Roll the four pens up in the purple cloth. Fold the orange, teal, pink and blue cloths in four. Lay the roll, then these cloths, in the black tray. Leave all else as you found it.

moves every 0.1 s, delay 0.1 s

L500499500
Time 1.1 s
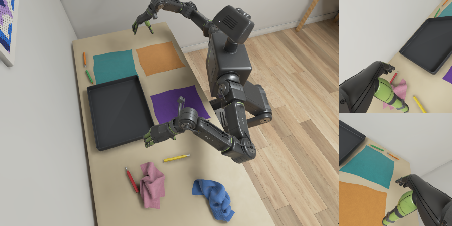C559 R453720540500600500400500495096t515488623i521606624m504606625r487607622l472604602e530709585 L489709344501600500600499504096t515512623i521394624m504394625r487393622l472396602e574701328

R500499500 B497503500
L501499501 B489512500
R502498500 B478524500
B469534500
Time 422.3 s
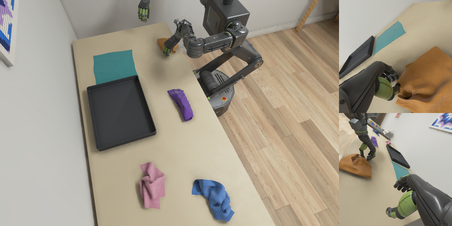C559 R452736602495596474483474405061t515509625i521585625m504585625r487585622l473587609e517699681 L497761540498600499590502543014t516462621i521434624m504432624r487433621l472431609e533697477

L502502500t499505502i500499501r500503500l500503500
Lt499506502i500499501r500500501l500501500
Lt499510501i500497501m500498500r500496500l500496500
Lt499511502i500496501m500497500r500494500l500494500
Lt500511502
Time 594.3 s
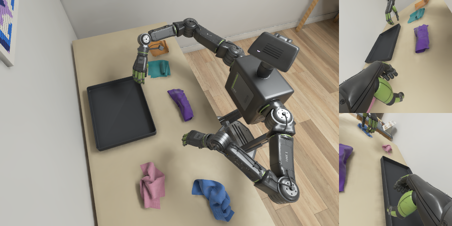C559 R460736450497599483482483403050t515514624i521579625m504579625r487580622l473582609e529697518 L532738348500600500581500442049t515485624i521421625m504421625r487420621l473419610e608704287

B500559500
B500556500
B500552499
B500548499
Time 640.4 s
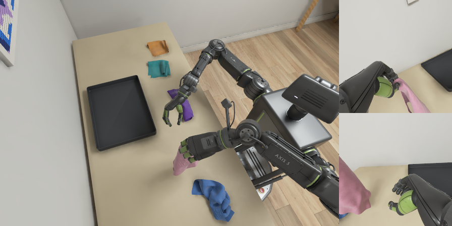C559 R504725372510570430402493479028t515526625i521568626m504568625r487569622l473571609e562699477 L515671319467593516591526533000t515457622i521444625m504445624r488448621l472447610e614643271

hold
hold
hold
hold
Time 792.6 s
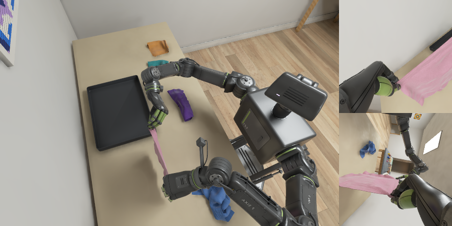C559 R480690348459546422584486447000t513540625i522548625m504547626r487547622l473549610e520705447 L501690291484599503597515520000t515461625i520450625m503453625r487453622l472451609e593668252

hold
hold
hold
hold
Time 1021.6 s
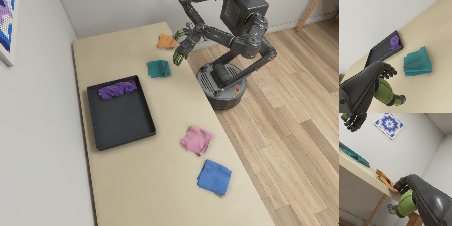C559 R514767576424558472445419480047t515518624i521580626m504579625r488577622l473579609e526730655 L515735494495600498586505550064t515493625i521414625m504413625r487413622l473411609e606689469

Ri500496500
hold
Ri500496499
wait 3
R500499501i500499500r500496500l500497500e503505503
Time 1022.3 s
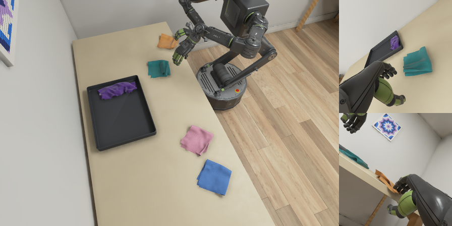C559 R514767576422556472448417481046t515517624i521578625m504578625r488578622l473579609e527731654 L515735494495600498586505550064t515493625i521414625m504413625r487413622l473411609e606689469

R499498500t500505500i500498500m500499500r500495500l500495500e503506506
R499497500t500504500i500496500m500495500l500496500e503506506
R499496501t500504500r500496500l500496500e503504505
R499496500t500504500i500496500m500495500r500497500l500497500e503505505
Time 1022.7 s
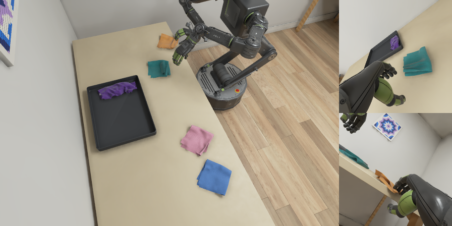C559 R514766576422556472447417481042t515520624i521577625m504576625r488573622l473575609e528733656 L515735494495600498586505550064t515493625i521414625m504413625r487413622l473411609e606689469

R499497500i500496500m500495500r500495500l500495500e503505505
R499497501t500504500i500496500m500495500e503504504
R499497501t500504500i500496500m500495500r500495500l500495500e504505504
R500497500t500504500i500496500m500495500e504506504
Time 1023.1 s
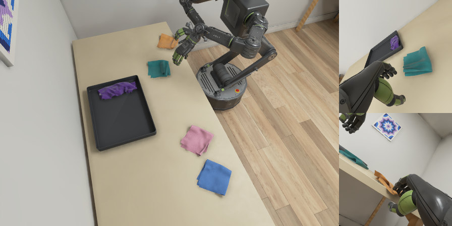C559 R513765576422556472447417481031t515524624i521571625m504569625r488568622l473570609e529735659 L515735494495600498586505550064t515493625i521414625m504413625r487413622l473411609e606689469

R500497500t500504500i500496500m500495500r500495500l500495500e503505504
R499497500t500504500i500496500m500495500r500497500e503505504
R499497500t500504500i500496500m500495500r500495500l500495500e503505504
R499497500t500504500i500496500m500495500r500497500
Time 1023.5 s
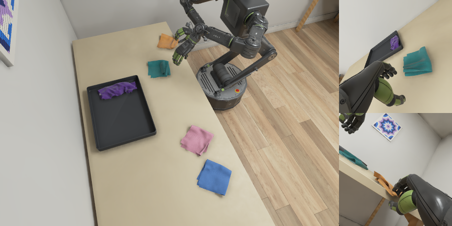C559 R513764575422556472447417481022t515529624i521567625m504564626r488563622l473565609e531737661 L515735494495600498586505550064t515493625i521414625m504413625r487413622l473411609e606689469

R500497501t500504500i500494500m500494499r500495500l500496500
R500497501t500504500l500497500
R499497500t500504500i500495500
Rt500502500m500499500r500498500l500498500
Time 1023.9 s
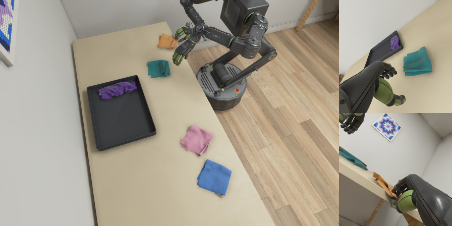C559 R513763575422556472447417481014t515532625i521563626m504560626r488559622l473561609e531737661 L515735494495600498586505551064t515493625i521414625m504413625r487413622l473411609e606689469

Rt500507498i500496499m500497499r500496500l500496500
Rt501513496i500493498m500495499r500496500l500496500
Rt501517494i499490497m500494498
Rl500498500
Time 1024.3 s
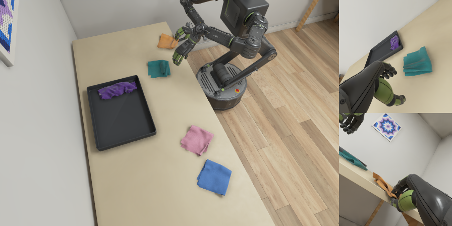C559 R512763575422556472447417481005t515539623i521560625m504557625r488554622l473557609e530737661 L515735494495600498586505550064t515493625i521414625m504413625r487413622l473411609e606689469

Rr500499500
Rr500499500
Rt502512496m501494498l500499500
Ri500490497
Rr500499500
Rl500499500
Rm500493497r500499500
Ri499489496
R501500501
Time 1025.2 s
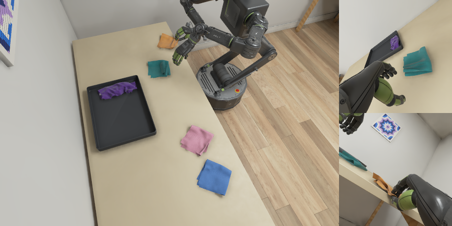C559 R512762575422556472448417481003t515541623i521560626m504557626r488552622l473554609e530737661 L515735494495600498586505550064t515493625i521414625m504413625r487413622l473411609e606689469

R501498501t502512495
R501496501
R501493501
R501490501501500499500
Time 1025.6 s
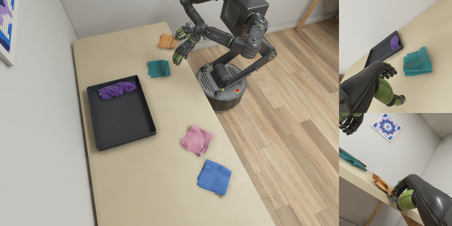C559 R512761575422556472447417481001t515542622i521559625m504556625r488552622l473554609e530737661 L515735494495600498586505550064t515493625i521414625m504413625r487413622l473411609e606689469

R500488501501500498500
R500488501i500491497
R500487501500500498500
R500485501500500498500e496490501
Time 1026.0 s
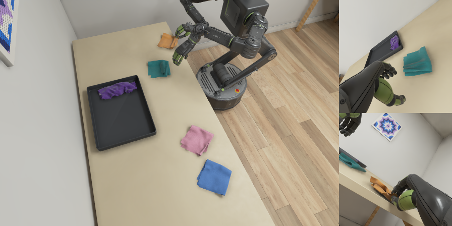C559 R512757575424558473445419480000t515542622i521558625m504555625r488552622l473554609e530735662 L515735494495600498586505550064t515493625i521414625m504413625r487413622l473411609e606689469

R498481501501499497500t501511496e496486503
R497479501502499496500e496485506
R495478501502498496500e496482507
R494478501502498495500r500499500l500499500
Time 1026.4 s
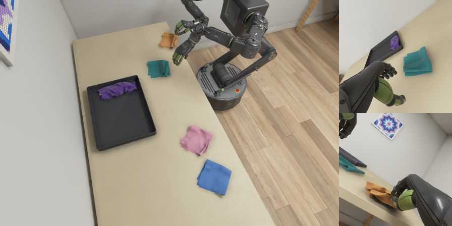C559 R511748576428563473441423477000t516542623i521558625m504555625r488552622l473554609e528727664 L515735494495600498586505550064t515493625i521414625m504413625r487413622l473411609e606689469

R493478501502498495500
R494478501502497495500
R493478501502497495500
R492478500502497495500
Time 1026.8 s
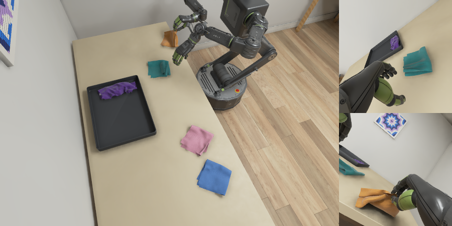C559 R508739576434570472436429472000t516542623i521558625m504555625r488551622l473553609e527720669 L515735494495600498586505550064t515493625i521414625m504413625r487413622l473411609e606689469

R491478500503497494500e499477510
R489478500503497494500e500476509
R487478500503497494500
R486479500503497493500
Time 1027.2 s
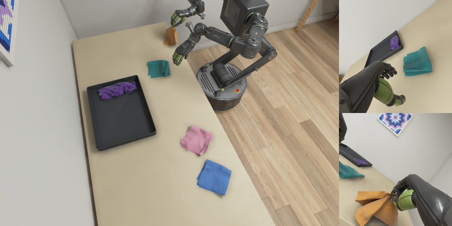C559 R504731575441576473431435467000t516542623i521558625m504555625r488551622l473553609e527712671 L515735494495600498586505550064t515493625i521414625m504413625r487413622l473411609e606689469

R486480501503497493500
R486479501503497494500
R486478501504497494500
R487478501504496494500
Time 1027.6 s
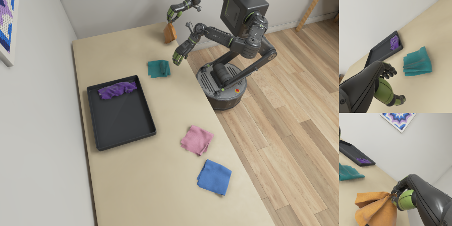C559 R498723576451583474427445461000t516542623i521557625m504555625r488551622l473553609e528705675 L515735494495600498586505550064t515493625i521414625m504413625r487413622l473411609e606689469

R490479501503496494500
R492479502503496494500e503482504
R492478503503496495500e503483503
R493478504503496495500
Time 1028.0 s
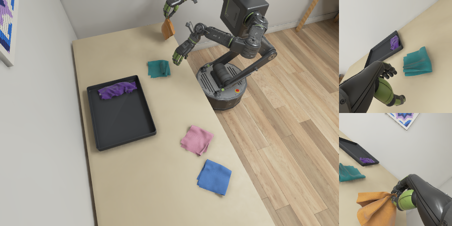C559 R493714576460589476424454454000t516542623i521557625m504555625r488551622l473553609e529698676 L515735494495600498586505550064t515493625i521414625m504413625r487413622l473411609e606689469

R496483503502497496500
R498488502502498498500
R499493501501499499500
R500496501
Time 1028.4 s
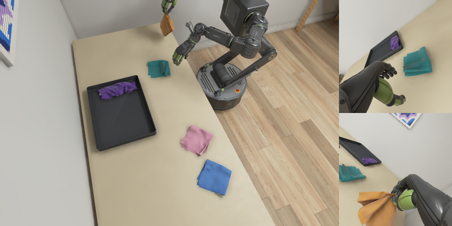C559 R491708577466591478424459449000t516542623i521557625m504555625r488551622l473553609e530693677 L515735494495600498586505550064t515493625i521414625m504413625r487413622l473411609e606689469

hold
hold
hold
hold
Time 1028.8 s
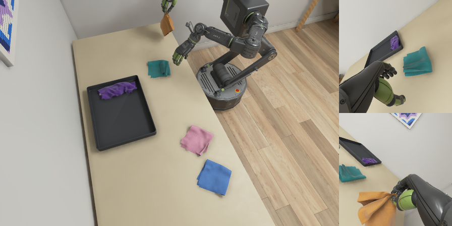C559 R491707577466591478424459449000t516542623i521557625m504555625r488551622l473553609e530693677 L515735494495600498586505550064t515493625i521414625m504413625r487413622l473411609e606689469

hold
hold
hold
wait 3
R500499502 L497500506500498499500t500498500i500501500m500501500l500501500
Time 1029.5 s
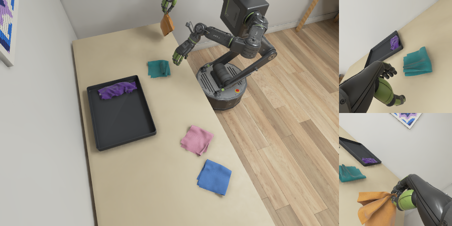C559 R491708577466591478424459449000t516542623i521557625m504555625r488551622l473553609e530693677 L515735494495600498586505550064t515493625i521414625m504413625r487413622l473411609e606689469

R500499505 L492501512501496498500t500493500i500504500m500502500r500502500l500502500
R498499508 L487503520502494497500t500499500i500501500m500501500
R497499509 L484505524503492497500t500495500i500503500m500502500r500502500l500502500
R497499510 L482507526502491497500t500501500i500501500m500502500
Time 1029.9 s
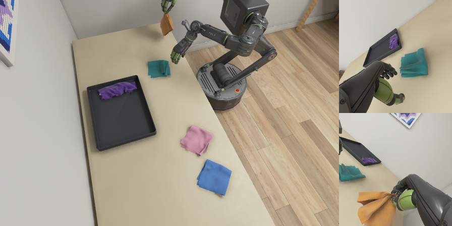C559 R490708580466591477424459449000t516542623i521557625m504555625r488551622l473553609e531694679 L510737502499600500582500558059t515489625i521416625m504415625r488415622l473413609e596688474

R498499510 L481509524502490497500i501500500m500501500r500501500
R498499510 L483510521502491498500i501500500m500501500r500501500
R498499510 L485511518501492499500t500500499i500501500r500501500l500501500e476502520
R498498509 L487512514501493499500m500501500r500501500e480502518
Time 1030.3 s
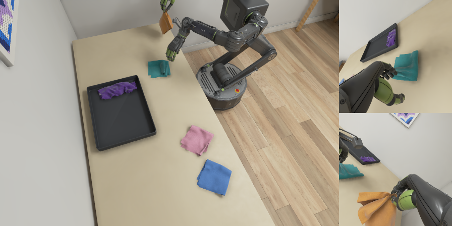C559 R489708584466591477424459449000t516542623i521557625m504555625r488551622l473553609e532694682 L503741510503600503574496567058t515489625i522417625m504416625r488416622l473414609e586689482

R498498509 L488514512501494499500r500501500
R498498508 L489515510501494500500m500501500
R498499508 L490516509500495500500t500500501
R499499506 L493513506500496500500
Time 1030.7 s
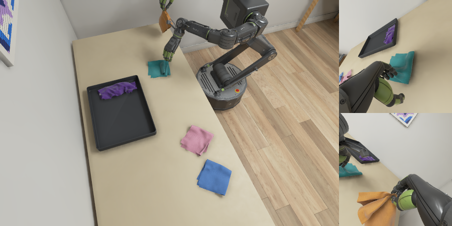C559 R488708588466591477424459449000t516542623i521557625m504555625r488551622l473553609e534695685 L498747515504600504567495574056t515489624i521418625m504417625r488417622l473415609e578691489

R500499504 L496510503500497500500
L499505500
hold
R501499500
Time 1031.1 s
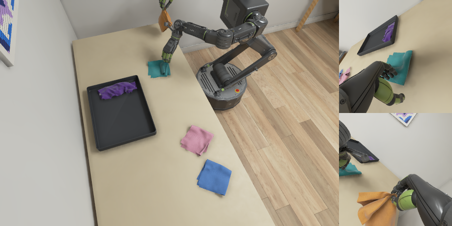C559 R487708589466591477424459449000t516542623i521557625m504555625r488551622l473553609e535695687 L496751517504600504564494576056t515489625i521418625m504417625r488417622l473415609e575694492

hold
hold
hold
hold
R502498499
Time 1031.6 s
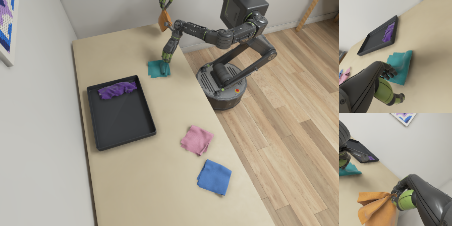C559 R487708589466591477424459449000t516542623i521557625m504555625r488551622l473553609e535696687 L496751517504600504564495576056t515489625i521418625m504417625r488417622l473415609e575694492

R502498498
hold
hold
hold
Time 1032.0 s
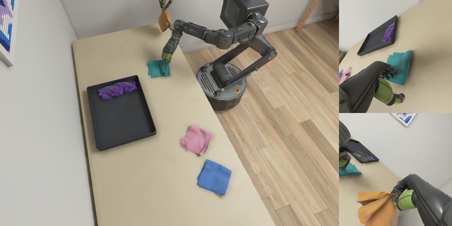C559 R487708589466591477424459449000t516542623i521557625m504555625r488551622l473553609e535695686 L496751517504600504564495576056t515489625i521418625m504417625r488417622l473415609e575694492

R502498500 L501501500
L500504500
L501507500
L501508500
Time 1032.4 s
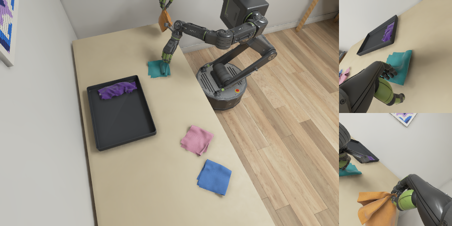C559 R487707589466591477424459449000t516542623i521557625m504555625r488551622l473553609e535695686 L496753517504600504564495576056t515489625i521418625m504417625r488417622l473415609e575694492

L501509499
L501509500
L501508500
L501506500
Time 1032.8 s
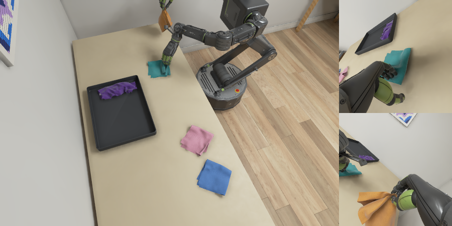C559 R487707589466591477424459449000t516542623i521557625m504555625r488551622l473553609e535695686 L496757517504600504564494576056t515489625i521418625m504417625r488417622l473415609e575697492

L501504499
L501504500
L501504500
L502504500
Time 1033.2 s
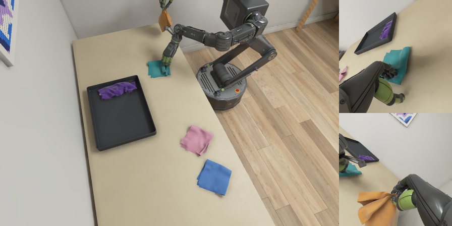C559 R487707589466591477424459449000t516542623i521557625m504555625r488551622l473553609e535695686 L495758517503600504564495576056t515489625i521418625m504417625r488417622l473415609e575698492

hold
hold
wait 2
L503501500500501500500
L506501501500502500500e503496497
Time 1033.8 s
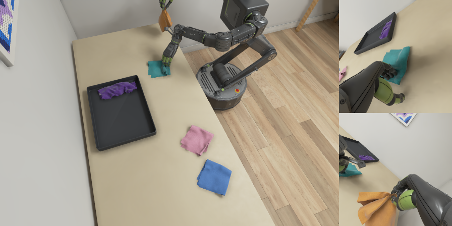C559 R487707589466591477424459449000t516542623i521557625m504555625r488551622l473553609e535695686 L496759517503600504565495576056t515489625i521418625m504417625r488417622l473415609e575698492

L509501502500503500500
L511501502500503500500
L511501502501504500500
L512501502501504500500m499501500
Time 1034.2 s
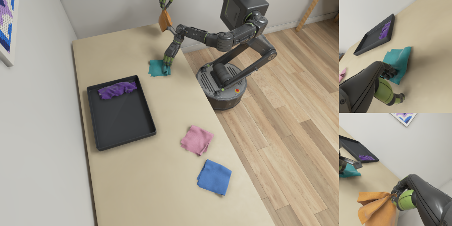C559 R487707589466591477424459449000t516542623i521557625m504555625r488551622l473553609e535695686 L499759518503600503568496573056t515489625i521417625m504417625r488417622l473415609e576697490

L512500502500504500500
L512500502500504500500
L511501502500504500500m500502500
L511500502500504500500
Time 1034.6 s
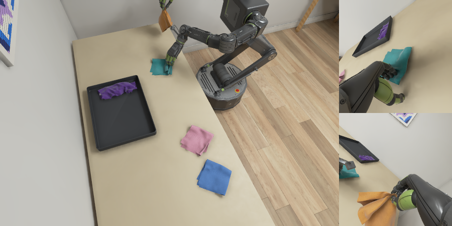C559 R487707589466591477424459449000t516542623i521557625m504555625r488551622l473553609e535695686 L503760518502600503572497569056t515489625i521417625m503417625r488417622l473415609e579697487

L512500503500504500500
L512500503500504500500
L511500502500504500500i501501500
L511500502500504500500
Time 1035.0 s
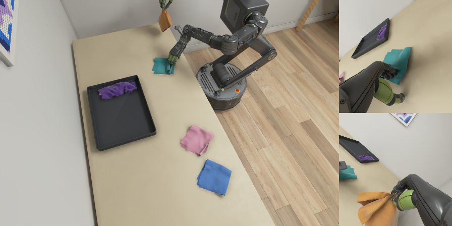C559 R487707589466591477424459449000t516542623i521557625m504555625r488551622l473553609e535695686 L508760520501600502576498564056t515489625i521417625m504418625r488417622l473415609e582697484

L511500502500504500500
L511500503500504500500i500501500
L511500502500504500500
L511500502500504500500m501500500
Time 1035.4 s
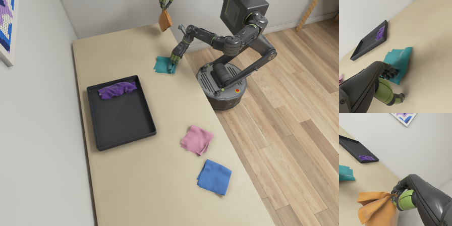C559 R487707589466591477424459449000t516542623i521557625m504555625r488551622l473553609e535695686 L512760521501600501581498559055t515489625i522418625m504418625r488417622l473415609e586697481

L511500502500503500500e506496496
L511500503500503500500i499501500
L511500503500504500500
L511500503500504500500
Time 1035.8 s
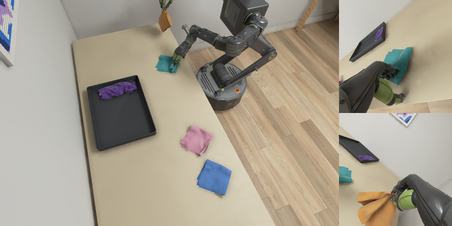C559 R487707589466591477424459449000t516542623i521557625m504555625r488551622l473553609e535696686 L516760522501600501583499555056t515489625i521418625m505418625r488417622l473415609e588696479

L511500502500504500500
L511500502500504500500
L511500503500504500500m499500501
L511500503500504500500
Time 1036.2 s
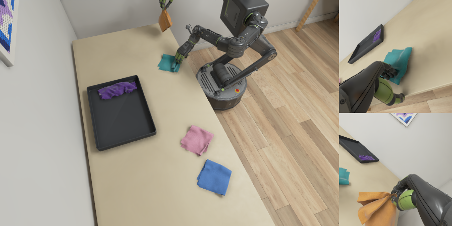C559 R487707589466591477424459449000t516542623i521557625m504555625r488551622l473553609e535696686 L521760522500600501587500550056t515489625i521418625m505418625r488417622l473415609e591696477

L510500502500504500500i500501500m499500500
L510500502500504500500i501500500
L509500502500503500500
L507500502500502500500
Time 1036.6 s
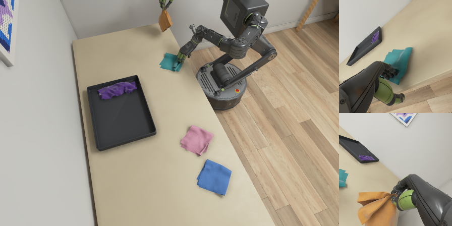C559 R487707589466591477424459449000t516542623i521557625m504555625r488551622l473553609e535696686 L525760524500600500590500544056t515489625i521418625m504417625r488417622l473415609e594696475

hold
hold
Li499500500m501501500
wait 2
L503501500499501501500
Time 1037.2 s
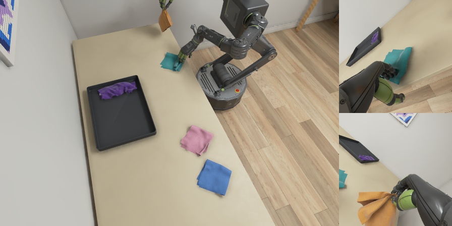C559 R487707589466591477424459449000t516542623i521557625m504555625r488551622l473553609e535696686 L526760524500600500590500544056t515489625i521418625m504418625r488417622l473415609e594696474

L504501501498501504500
L506503501497501506500
L507504502496501508500
L508504502496501508500
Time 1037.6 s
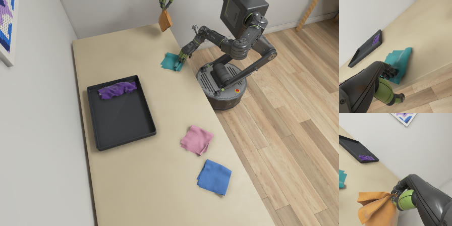C559 R487707589466591477424459449000t516542623i521557625m504555625r488551622l473553609e535696686 L527761524494600497590506542056t515489625i521417625m504418625r488417622l473415609e595697474

L508504502496501509500i500501500e500503500
L507504502496501509500m499501500e500504499
L507504502496501509500i501501500
L506504502496501509500
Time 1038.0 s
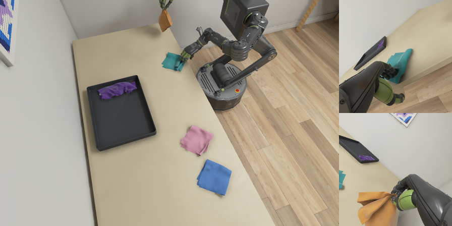C559 R487707589466591477424459449000t516542623i521557625m504555625r488551622l473553609e535695686 L529762525480598491589521540056t515489625i521417625m504417625r488417622l473415609e595699473

L506503502496501508500r500504500l500504500
L506503502496501508500i500501500r500501500l499500500
L505504501496501509500r500502500l499502500
L505504501496501509500t500495499i500503500m500501500r500504500l500503500
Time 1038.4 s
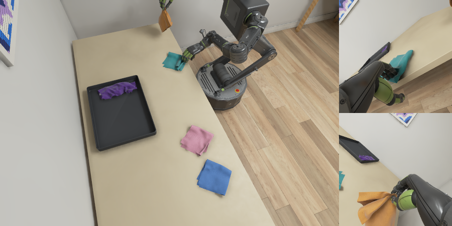C559 R487707589466591477424459449000t516542623i521557625m504555625r488551622l473553609e535695686 L531763525466593485585537537056t515489625i521417625m504417625r488419622l473417609e595705473

L505504501496501509500t500501500i500501500m501500500r500501500l500501500
L504503501496502509500t500496500i500503500m500502500r500504500l500503500
L504503501496502509500t499500500i500501500m500501500r500499500l500500499e497509503
L504503501496501509500t499500500i500502500m500502500r500497500l500498500e496509503
